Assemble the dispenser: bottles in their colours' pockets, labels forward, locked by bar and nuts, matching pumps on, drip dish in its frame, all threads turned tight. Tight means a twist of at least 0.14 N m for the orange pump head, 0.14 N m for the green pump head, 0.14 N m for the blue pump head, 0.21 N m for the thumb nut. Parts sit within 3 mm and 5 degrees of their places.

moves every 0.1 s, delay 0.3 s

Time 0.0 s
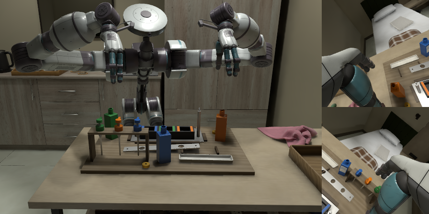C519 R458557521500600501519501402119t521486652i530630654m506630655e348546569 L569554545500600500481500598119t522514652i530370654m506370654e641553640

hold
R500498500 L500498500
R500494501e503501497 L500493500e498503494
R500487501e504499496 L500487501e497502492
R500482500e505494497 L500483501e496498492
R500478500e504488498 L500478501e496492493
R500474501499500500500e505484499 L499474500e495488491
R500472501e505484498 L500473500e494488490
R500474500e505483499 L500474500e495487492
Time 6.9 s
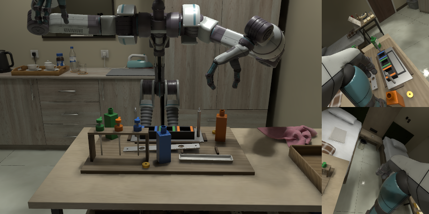C519 R379506565501600500462501408119t521486652i530630654m506630655e326508668 L567579533499600500599501488072t521488653i530396655m506396654e643554620

R493499503
L500500499
hold
L500500500
hold
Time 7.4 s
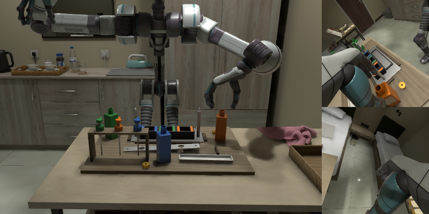C519 R369505570501600500457501410119t521486652i530630654m506630655e325508678 L567590533500600500597500476068t522486653i530397655m506397655e640557619

hold
L500499500
L500499500
hold
hold
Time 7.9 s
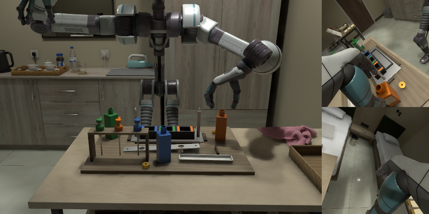C519 R369505570501600500457501410119t521486652i530630654m506630655e325508678 L567590533500600500597500476068t522486653i530397655m506397655e640557619

hold
L500510500t500497500i500503500m500504500
L499520500t500495500i500504500m500505500
L499527501i500504500m500505500
L499527500t500496500i500505500m500505500
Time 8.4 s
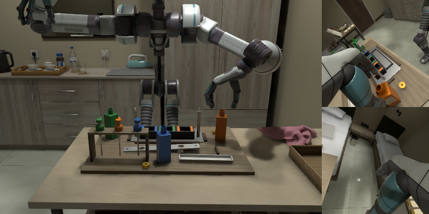C519 R369505570501600500457501410119t521486652i530630654m506630655e325508677 L567590532500600500597500477068t522486653i530397655m506397655e640558619

L500525500t500496500i500505500m500505500
L500522500t500496500i500506500m500505500
L500513501t500496500i500506500m500505500
L500505500t500496500i500506500m500505500
L500500500t500496500i500506500m500505500
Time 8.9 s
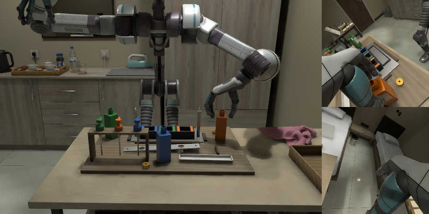C519 R369505570501600500457501410119t521486652i530630654m506630655e325508677 L567604533500600500597500477053t522480653i530405655m506406655e639563621

Lt500496500i500506500m500505500
Lt500496500i500506500m500505500
Lt500499500i500502500m500501500
Lt500491498i500506498m500502499
Lt501483497i500510497m500504498
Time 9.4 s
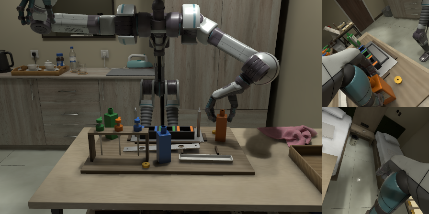C519 R369505570501600500457501410119t521486652i530630654m506630655e325508678 L567605533500600500597500477042t522476653i530413655m506413655e639563622

Lt501477495i500514496m500506498
Lt502479496
Lt502478495i500515496m500508498
hold
hold
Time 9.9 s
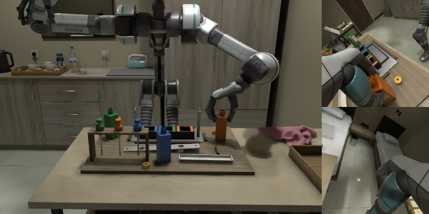C519 R369505570501600500457501410119t521486652i530630654m506630655e325508677 L567605533500600500597500477040t521474653i530414655m506413654e639563622

hold
hold
L500500499
hold
hold
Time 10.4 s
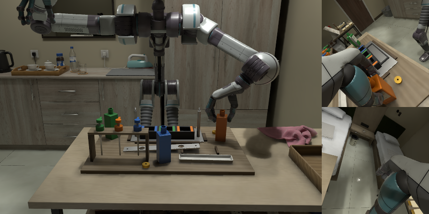C519 R369505570501600500457501410119t521486652i530630654m506630655e325508677 L567605533500600500597500477039t522474653i530415654m506414654e639563622

hold
L500484500e503492497
L500466500e504486494
L500447500e504480491
L499439501e503479490
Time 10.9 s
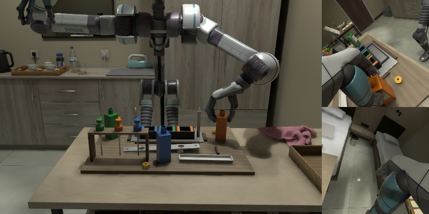C519 R369505570501600500457501410119t521486652i530630654m506630655e325508677 L567605533500600500597500477039t522474653i530415654m506414654e639562621

L494433501500494500500e504477491
L488435501500485500500
L479447502500472500500
L471460503500462500500
L466476505500457500500
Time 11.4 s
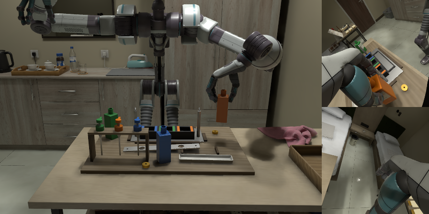C519 R369505570501600500457501410119t521486652i530630654m506630655e325508677 L565576533500600500598500482039t522474653i530415654m506414654e641552617

L465485505500456501500
L466495504499457501500
L467499503499458501500e496506497
L467504504499458500500e488511489
L466509504499457500500
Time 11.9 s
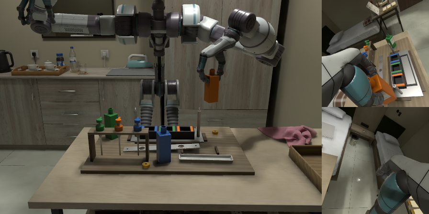C519 R369505570501600500457501410119t521486652i530630654m506630655e325508677 L548560535501600501583499556039t522474653i530415654m506414654e645547620

L466519504498457500500
L466533504499457499500
R500501500 L472548503499465499500
L482558502499477499500
L492558502499489499500e491528508
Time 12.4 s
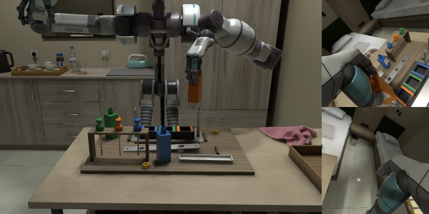C519 R369505570500600500457501410119t521486652i530630654m506630655e325508677 L533565537500600500529500596039t522474653i530415654m506414654e634556611

L498548501e499519511
L501530501
L500513501500500500500
hold
L499500500
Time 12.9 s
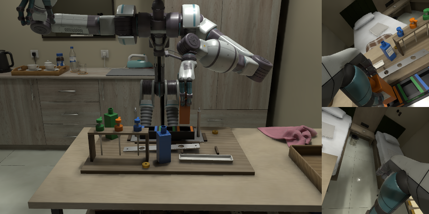C519 R369506570501600500457501410119t521486652i530630654m506630655e325508677 L527591537501600500500500600039t522474653i530415654m506414654e628568612

hold
L502501499
L503503498
L503504498
L501505499
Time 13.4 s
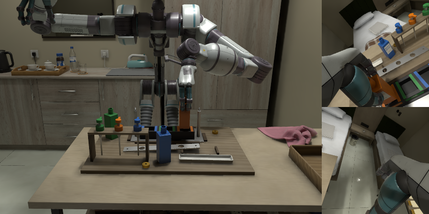C519 R369506570501600500457501410119t521486652i530630654m506630655e325508677 L527592537501600499500501600039t522474653i530415654m506414654e628568613

L500505500
L499506501t503478496i499514497
L500506500
L500506500
L500506500
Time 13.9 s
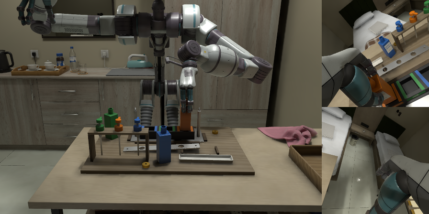C519 R369506570501600500457501410119t521486652i530630654m506630655e325508677 L527594537501600500500500600039t522474653i530415654m506414654e628569614

L500506500
L500507500
L500506500
L500506500
L500505500
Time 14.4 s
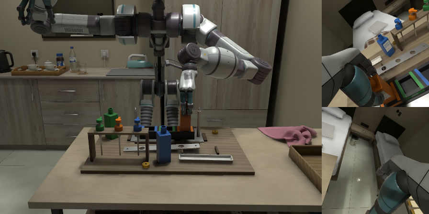C519 R369506570501600500457501410119t521486652i530630654m506630655e325508677 L527598537501600500500500600039t522474653i529414655m506414654e628571615

L500506500
L500506500
L500506500
L500506500
L500505500
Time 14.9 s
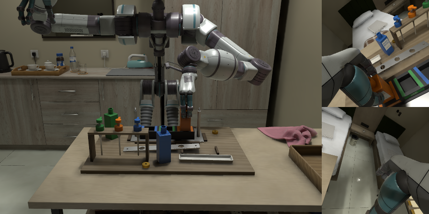C519 R369506570501600500457501410119t521486652i530630654m506630655e325508677 L527601537501600500500500600039t523474653i529414655m506414654e628572616

hold
L500500500t501478495
hold
hold
hold
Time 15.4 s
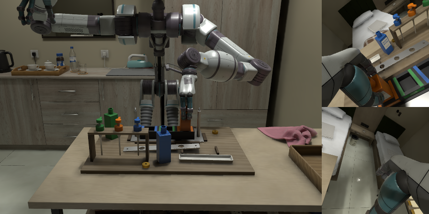C519 R369506570501600500457501410119t521486652i530630654m506630655e325508677 L527602537501600499500501600039t523474653i529414655m506414654e628572616

hold
hold
Lt501485497i500510498m500505498
L500499500t500496499i500503499m500502499
Lt500501500i500499500m500499500
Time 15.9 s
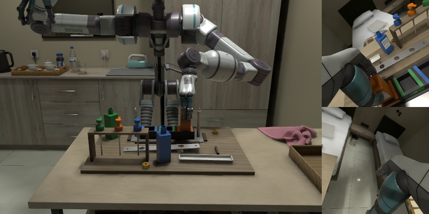C519 R369506570501600500457501410119t521486652i530630654m506630655e325508677 L527602537501600499500501600039t522474653i529414655m506414654e628572616

hold
L500500500i500499500m500499500
Lt500501500i500499500m500499500
Lt500503500i500497500m500496500
Lt500504500i500493500m500494500
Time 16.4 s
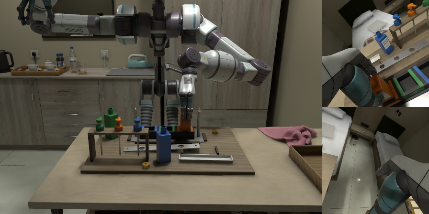C519 R369506570501600500457501410119t521486652i530630654m506630655e325508677 L527602537501600500500500600043t522476653i529413655m506413655e628572616

Lt500502500i500495500m500495500
Lt499499500m500498500
L500497500t499499500m500499500
L500483500t499503500i500496500m500496500
L500466500t500507500i500493500m500492500
